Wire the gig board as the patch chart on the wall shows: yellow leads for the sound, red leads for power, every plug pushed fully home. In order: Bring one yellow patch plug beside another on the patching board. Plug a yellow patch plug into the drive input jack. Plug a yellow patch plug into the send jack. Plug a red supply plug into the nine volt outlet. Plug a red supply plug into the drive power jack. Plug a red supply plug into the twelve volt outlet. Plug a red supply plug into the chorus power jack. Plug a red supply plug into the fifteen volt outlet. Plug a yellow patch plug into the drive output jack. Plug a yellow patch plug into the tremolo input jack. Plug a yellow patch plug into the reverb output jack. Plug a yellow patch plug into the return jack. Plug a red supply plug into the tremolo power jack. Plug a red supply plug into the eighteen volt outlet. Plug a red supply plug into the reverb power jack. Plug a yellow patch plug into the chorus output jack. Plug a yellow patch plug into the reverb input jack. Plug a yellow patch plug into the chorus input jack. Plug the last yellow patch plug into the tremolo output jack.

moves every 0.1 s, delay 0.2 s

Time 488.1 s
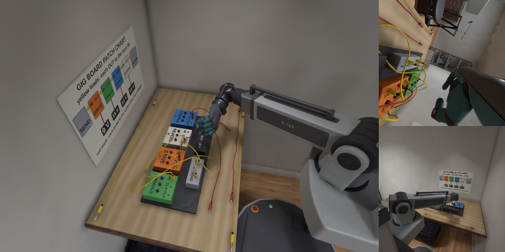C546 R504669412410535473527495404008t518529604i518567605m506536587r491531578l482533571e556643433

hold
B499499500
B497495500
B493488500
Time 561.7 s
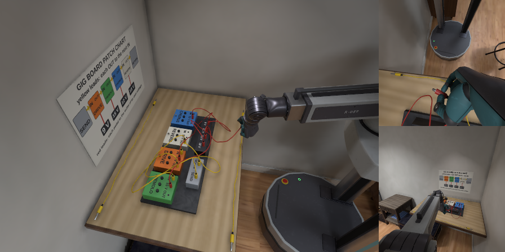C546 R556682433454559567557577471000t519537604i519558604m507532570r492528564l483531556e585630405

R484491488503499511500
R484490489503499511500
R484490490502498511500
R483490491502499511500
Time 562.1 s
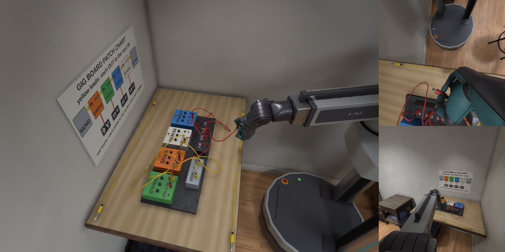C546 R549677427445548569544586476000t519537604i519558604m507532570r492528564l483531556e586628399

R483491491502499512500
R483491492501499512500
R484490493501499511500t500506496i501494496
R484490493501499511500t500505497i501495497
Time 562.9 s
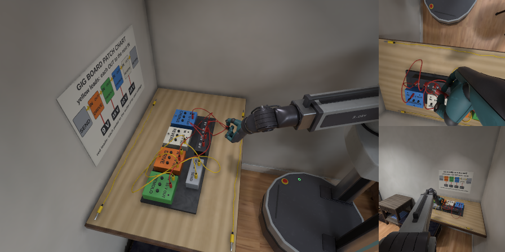C546 R534669419432525569514597479000t518537604i519558604m507532570r492528564l483531556e587627392

R485490497499499511500t501505497i501495497
R485490497499499511500t500506496i501494496
R485490497499499511500t500505497i501495497
R485490497499499511500i501494497
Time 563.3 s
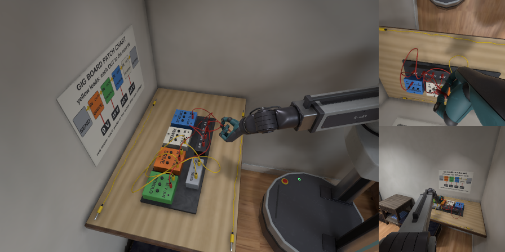C546 R528664417428514568499598478000t519537604i519558604m507532570r492528564l483531556e586627391

R485490498499498511500t501507496i502493496
R486490499499498511500t500506496i501494497
R491493500499499507500t500507496i501493496
Rt500506496
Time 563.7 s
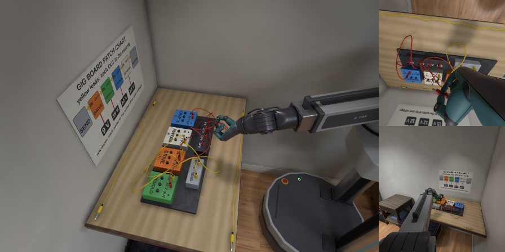C546 R521659416426504567484596476000t519537604i520558604m507532570r492528564l483531556e585627390

R499500501t501504497i501495498
hold
R499499499
R495492490500498502500
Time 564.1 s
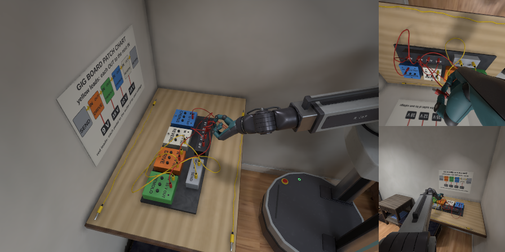C546 R521659416425503566482595476000t519537604i519558604m507532570r492528564l483531556e585628390

R490484479500496504500
R485478469500494505500
R482475462499493506500
R479475460499492506500t500505497i501494497
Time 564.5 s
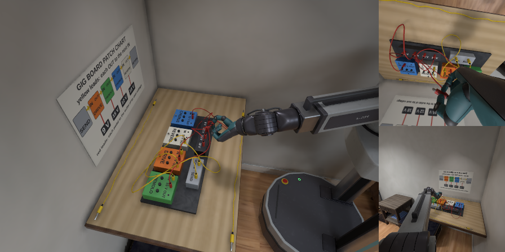C546 R517653407422499563479594475000t519537604i519558604m507532570r492528564l483531556e584624385

R477476459499492506500t500506496i501493495
R475478458499492506500t500508496i501492495
R474480458499493505500t501509494i502491494
R472482459500493504500t501510494i502490494
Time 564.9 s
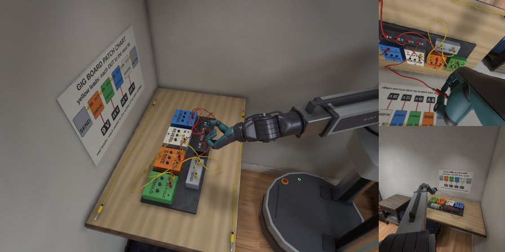C546 R507642388416493554474592471000t519537604i519557603m507532570r492528564l483531556e579619374

R469483459500493504500t501511493i502489493
R467485460499494504500
R468487463499495504500
R472490469500496503500t501512492i499490494
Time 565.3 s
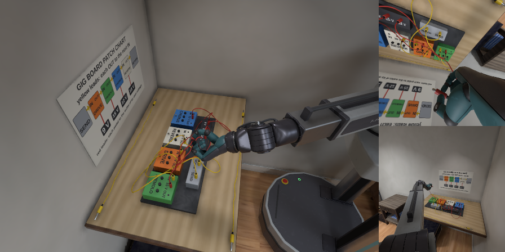C546 R495635370412489547471590468000t519537604i522556603m507532570r492528564l483531556e569614362

R477493476500496502500
R487497488
R495499497
Rt503511492i497493496
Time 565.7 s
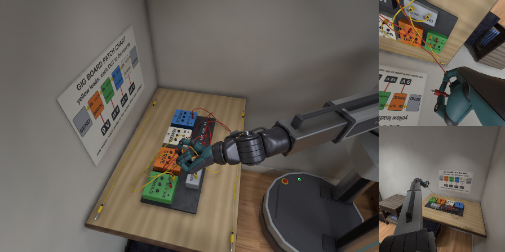C546 R485632359411486543470589466000t517537605i524555603m507532570r492528564l483531556e560613354

Rt503507494i496496498
Rt503506495i497497499
Ri499497499
Rt500505496
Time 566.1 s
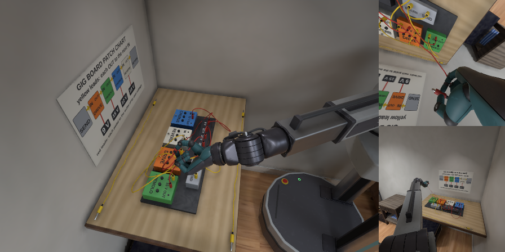C546 R485632359411486542470589466000t519537604i520557603m507532570r492528564l483531556e560613354

hold
R500501502
R499509509499500502500
R498521518498500503500
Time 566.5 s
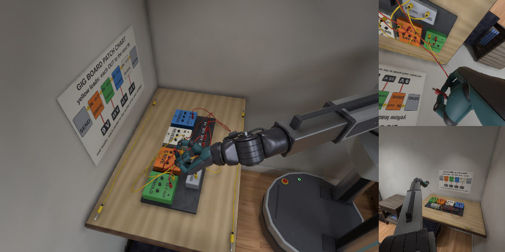C546 R485632359411486542470589466000t519537604i519557604m507532570r492528564l483531556e560613354

R497530530495500506500
R495535539493499509500
R493531545490497512500t501506495i501495497
R491524548488494513500t501508495i501494497
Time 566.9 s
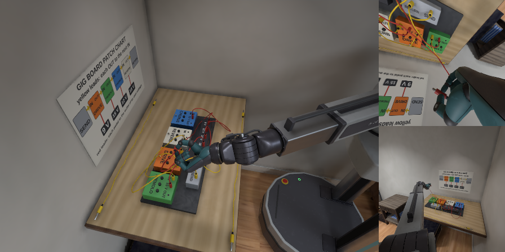C546 R484643370412481543463584461000t519537604i519557604m507532570r492528564l483531556e561626364

R491517549490491512500t501509494i501493496
R492513547493488511500t500510493i501492495
R494512543494486509500t501511492i502491494
R496512541494486509500t501512492i502491495
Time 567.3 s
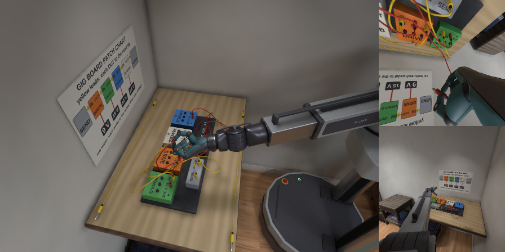C546 R480651389411472536455570444000t519537604i519557603m507532570r492528564l483531556e561639388

R498509534494489507500t501513492i501490495
R499505525494491505500i500489494
R500505519494492503500
R500505519494492502500t502511492i496491494
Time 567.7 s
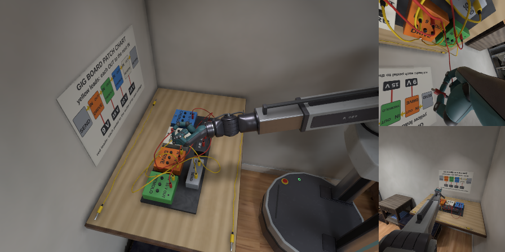C546 R479655402409465524459559431000t518537604i525556604m507532570r492528564l483531556e561647407

R500504519493492501500t502509493i499493496
R501504518493491500500t502507495i500495497
R502505517493490499500
R502505517493490499500
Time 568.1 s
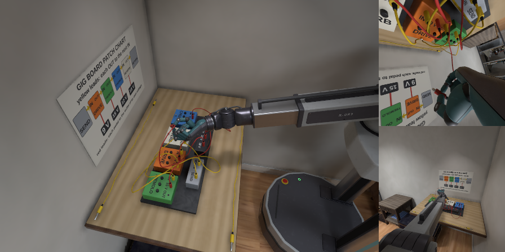C546 R479657409407466516467551421000t519537604i519557604m507532570r492528564l483531556e560650419

R502505516493491498500t502508494i501494497
R502505515494490497500
R503506514494490495500t501507495i500496498
R504506514494490495500i501494497
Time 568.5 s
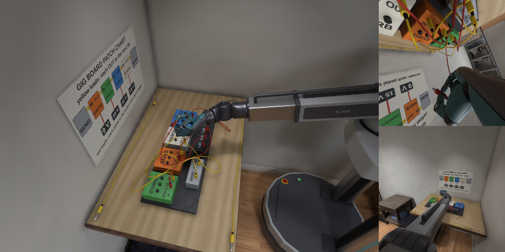C546 R481659415405470506481544412000t519537604i520557604m507532570r492528564l483531556e558652430

R503506513494490495500t501509494
R502507512495491494500t501510493i502492496
R502506511496491494500t501512492i501491495
R503506510496491494500t501510493i501492495
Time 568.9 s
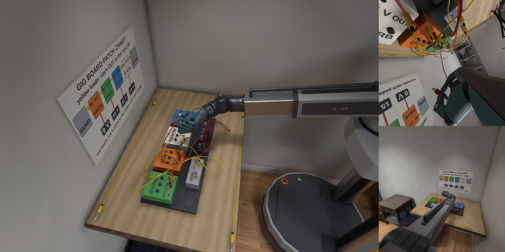C546 R482662420403478494497537407000t519537604i520557604m507532570r492528564l483531556e556653441

R502506510496492494500t501512492i501491494
R502507509497492493500t501513491i502490494
R502507509497492493500t501510493i501492496
R502507509497492493500t501508494i501495497
